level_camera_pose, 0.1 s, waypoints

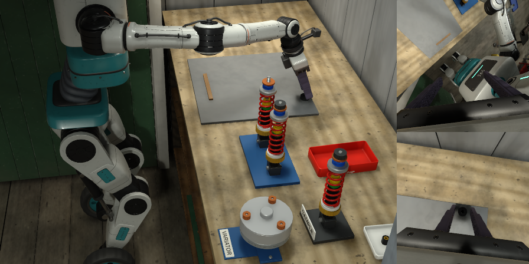R 355 1082 1588, 34 94 5, 13 0 -99, 46. L -125 657 1784, -22 91 -36, -36 -42 -83, 128. Base. Camera 1124, 0 62 78, 100 1 0
R589770647534594505513500401046 L469664696478591464464458417128 B500500500

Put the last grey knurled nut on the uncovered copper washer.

R589773647534594505513500401046 L469664696478591464464458416128
